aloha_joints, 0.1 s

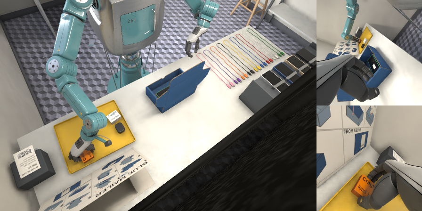R joints 53 45 -43 65 21 -90 98, 546 -530 21, 1 0 -100, 3 -100 0, 45, tips 15 17 125, 21 76 126, 4 77 125. L joints 20 40 -8 136 68 -87 -42, 393 189 151, 31 1 -95, -13 99 -3, 30, tips 15 -24 124, 21 -69 125, 4 -70 125. Torso joints 266. Base. Camera 892 -429 890, -38 32 -87, 56 83 6
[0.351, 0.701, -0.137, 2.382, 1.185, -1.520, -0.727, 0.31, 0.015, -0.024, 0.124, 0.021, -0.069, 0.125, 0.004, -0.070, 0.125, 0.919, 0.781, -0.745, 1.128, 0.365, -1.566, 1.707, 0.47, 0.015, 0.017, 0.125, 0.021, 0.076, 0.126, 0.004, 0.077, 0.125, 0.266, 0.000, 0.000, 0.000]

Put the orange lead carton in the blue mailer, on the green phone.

[0.351, 0.701, -0.137, 2.382, 1.185, -1.520, -0.727, 0.32, 0.015, -0.024, 0.124, 0.021, -0.069, 0.125, 0.004, -0.069, 0.125, 0.921, 0.785, -0.743, 1.137, 0.367, -1.574, 1.705, 0.31, 0.016, 0.037, 0.121, 0.020, 0.062, 0.123, 0.004, 0.070, 0.124, 0.266, 0.000, 0.000, 0.000]
